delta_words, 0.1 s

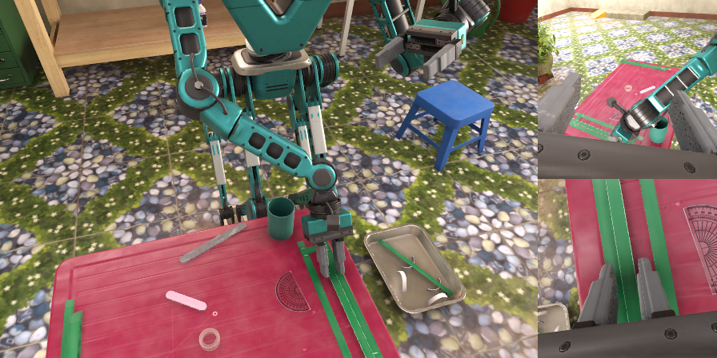R 138 753 487, 15 83 -54, -96 0 -27, 24. L 250 376 680, -73 19 -66, -62 24 75, 94. Camera 1275, 0 70 71, 100 0 0

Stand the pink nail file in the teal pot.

R left 1 up 6 away 1 tipaway 0 L left 3 down 6 near 1 tipaway 1
